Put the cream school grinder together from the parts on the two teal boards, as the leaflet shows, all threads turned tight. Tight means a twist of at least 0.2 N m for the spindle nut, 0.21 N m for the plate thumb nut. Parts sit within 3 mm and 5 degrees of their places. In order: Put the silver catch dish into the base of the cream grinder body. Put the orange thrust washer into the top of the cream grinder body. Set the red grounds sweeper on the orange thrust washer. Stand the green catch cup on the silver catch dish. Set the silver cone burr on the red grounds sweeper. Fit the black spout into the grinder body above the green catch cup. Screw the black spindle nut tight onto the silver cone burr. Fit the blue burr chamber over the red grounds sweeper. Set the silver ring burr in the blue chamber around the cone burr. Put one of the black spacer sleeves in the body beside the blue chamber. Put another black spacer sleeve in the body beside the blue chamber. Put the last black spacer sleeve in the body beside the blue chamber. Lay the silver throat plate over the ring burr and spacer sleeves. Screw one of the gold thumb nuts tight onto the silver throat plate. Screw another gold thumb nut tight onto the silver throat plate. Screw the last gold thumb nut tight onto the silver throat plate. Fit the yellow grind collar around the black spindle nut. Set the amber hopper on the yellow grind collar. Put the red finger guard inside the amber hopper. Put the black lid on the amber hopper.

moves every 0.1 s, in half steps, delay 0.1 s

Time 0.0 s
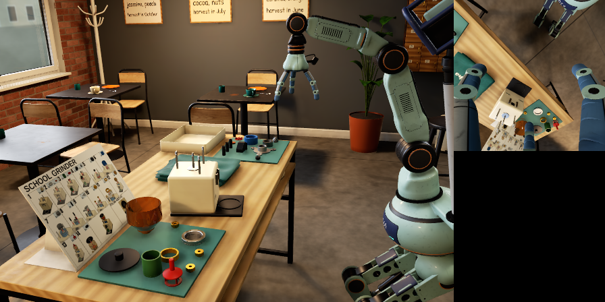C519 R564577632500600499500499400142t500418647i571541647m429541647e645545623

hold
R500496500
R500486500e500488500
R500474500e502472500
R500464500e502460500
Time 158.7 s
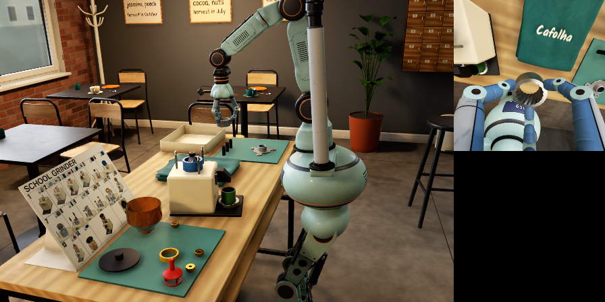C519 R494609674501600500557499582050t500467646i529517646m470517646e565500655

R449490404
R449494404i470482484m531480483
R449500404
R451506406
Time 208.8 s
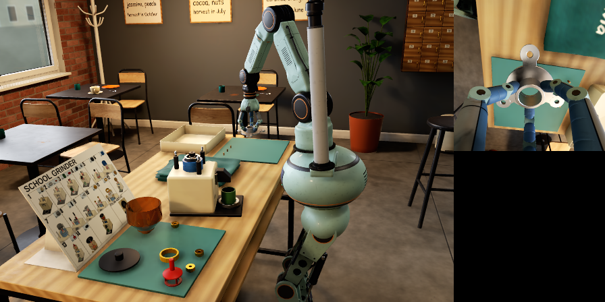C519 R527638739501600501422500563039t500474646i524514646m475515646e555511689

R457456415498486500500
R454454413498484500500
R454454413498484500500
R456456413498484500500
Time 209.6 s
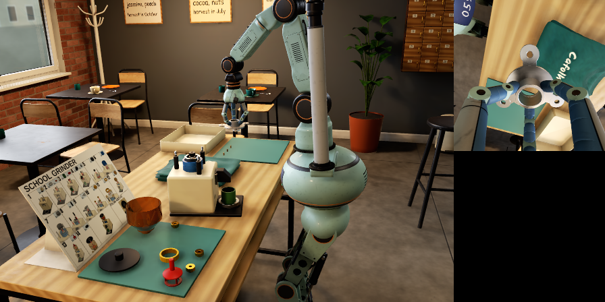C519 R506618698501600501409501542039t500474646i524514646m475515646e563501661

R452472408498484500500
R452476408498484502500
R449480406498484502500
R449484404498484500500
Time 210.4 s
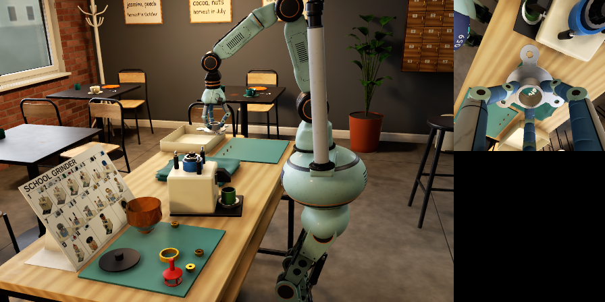C519 R485611656501600501402501519039t500474646i524514646m475515646e558501653

R449506406498486500500
R449508404498488500500
R449508404498492500500
R452508409498494502500t500525488i467482479m534482479
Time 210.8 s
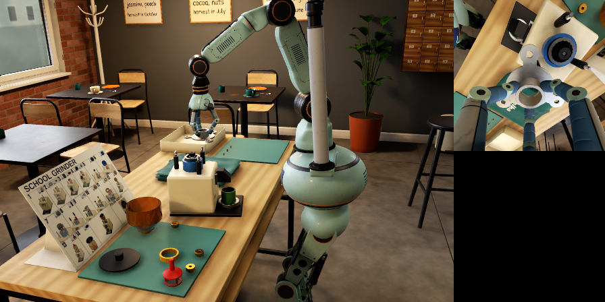C519 R475612635502600501401502511039t500474646i524514646m475515646e548505648

R457508419498496502500
R468508440
R478506458
R489502479
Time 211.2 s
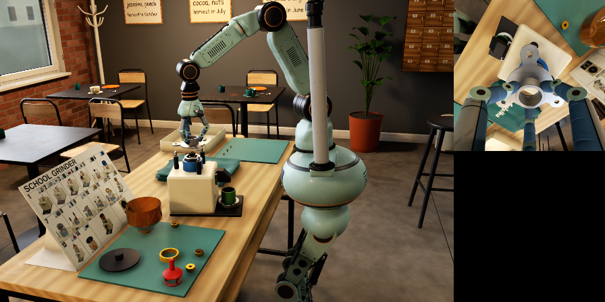C519 R468614622501600501400501509039t500474646i524515646m475515646e542508644

hold
hold
hold
R502510502
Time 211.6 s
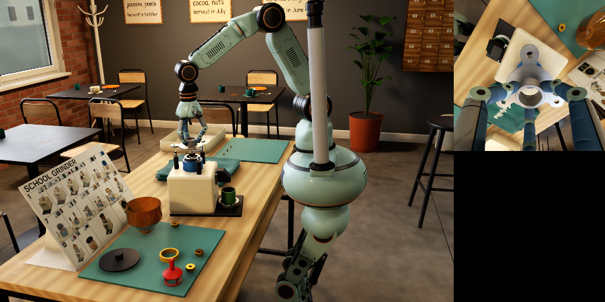C519 R467614621501600500400501509039t500474646i524515646m475515646e540509642

R502520502
R502524500
R502520500
R500520500
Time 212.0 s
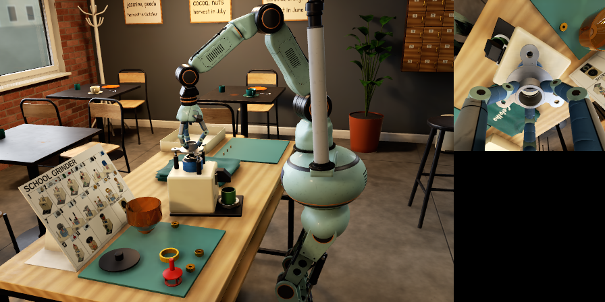C519 R468619621501600500400501509039t500474646i524515646m475515646e539510642

R500522500500502502500
R500522500
R500518500500500500500
R500512500
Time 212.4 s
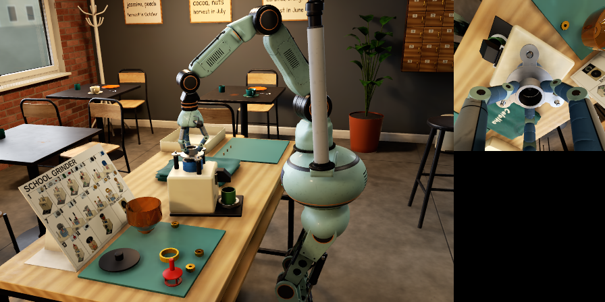C519 R468624621500600501400500510039t500474646i524515646m475515646e537511641

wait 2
Rt500513495i482490492m519489492
Rt500499500i499500500m501500500
Rt500498500i502501500m498501500
Rt500496500i503502500m497502500
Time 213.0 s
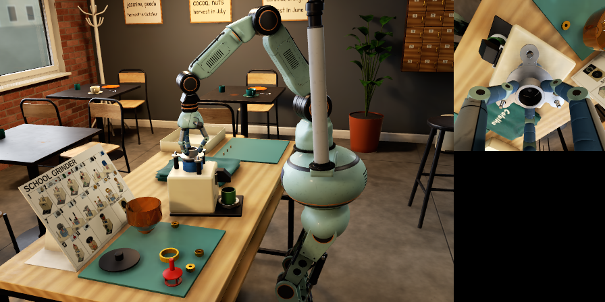C519 R468624621500600500400500510042t500472646i525515646m474516646e536511641

Rt500494500i505503500m495503500
Rt500493500i506503500m494503500
Ri504502500m497501500
hold
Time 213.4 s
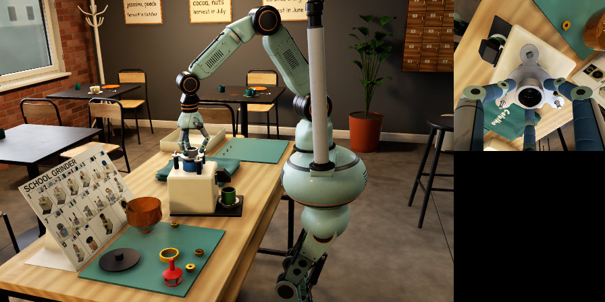C519 R468624621500600501400500510055t500465646i530518646m469519646e536511641

R500492500
R500476500
R500458500t500504501i497497501m503498501
R502444498
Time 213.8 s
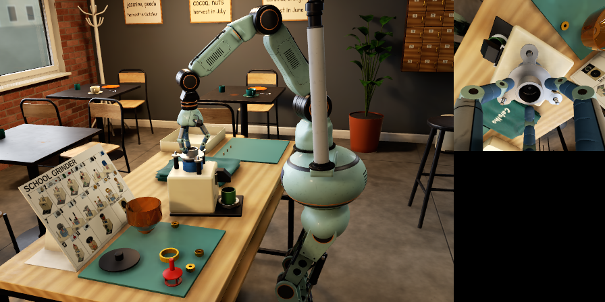C519 R467619621500600500400500510056t500465646i531518646m469518646e539510642

R508440481500496500500i496497500m504498500
R515446458500490500500t500505500i495497500m505497500
R524470434500482498500m505497500
R530502417500472498500t500505499i494497499m505497499
